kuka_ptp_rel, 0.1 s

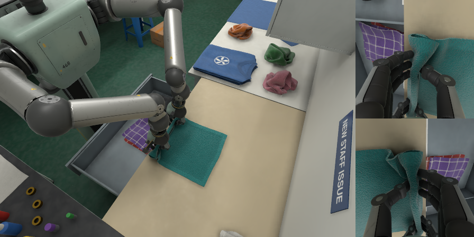R joints 97 11 -119 83 -65 20 -18, 521 -56 810, -17 2 -99, -99 0 17, 11, tips 0 -14 143, 23 13 146, 0 15 146, -23 13 145. L joints 101 15 -126 87 -59 22 -18, 519 95 810, -17 -2 -98, 98 0 -17, 7, tips 0 12 145, 23 -11 146, 0 -13 147, -23 -11 146. Torso joints 696. Base. Camera 832 -357 1592, -32 49 -81, 87 49 -4

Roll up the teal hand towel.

R: PTP_REL {A1 -0.10, A2 -0.16, A3 -0.03, A4 -0.23, A5 0.03, A6 0.03, A7 -0.05}
R: GRIP(0.0)
R: SET_ring({ring_x 0.0, ring_y -1.1, ring_z -0.4})
L: PTP_REL {A1 -0.01, A2 -0.03, A3 -0.03, A4 -0.08, A5 0.02, A6 0.05, A7 -0.04}
L: GRIP(0.0)
L: SET_index({index_x 0.0, index_y -1.5, index_z 0.6})
